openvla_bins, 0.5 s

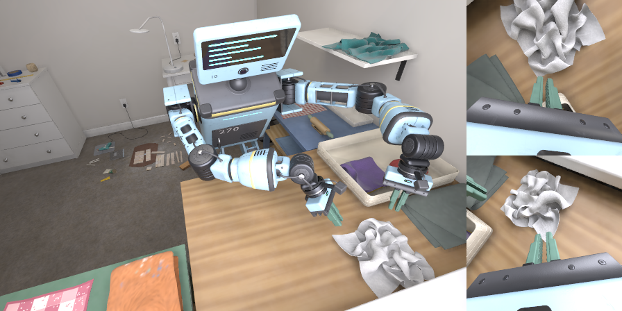R 321 198 720, 60 77 22, -51 58 -64, 9. L 514 160 745, -4 89 46, -85 -27 45, 7. Base. Camera 1488, -8 -77 -63

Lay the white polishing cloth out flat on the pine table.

128 128 128 128 128 128 22 128 128 128 128 128 128 20 130 135 128
